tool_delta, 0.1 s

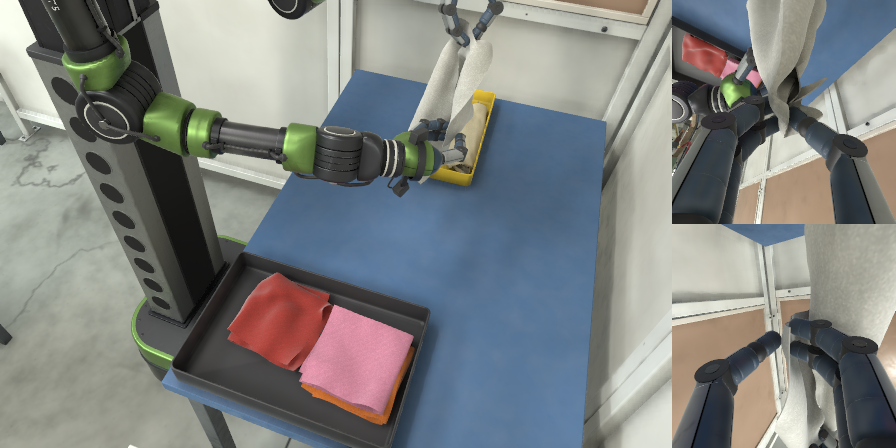R 205 611 735, 69 23 69, -71 0 71, 6, tips 0 -11 146, 12 13 146, -12 11 147. L 209 444 783, 1 91 -40, 100 1 7, 0, tips 0 9 147, 12 -8 148, -12 -7 149. Base. Camera 892, 0 75 66, 100 0 0

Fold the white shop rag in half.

R501503501500500500494t500506500i500495500m500495500 L500500500t500473485i500521490m500523488 B500500500
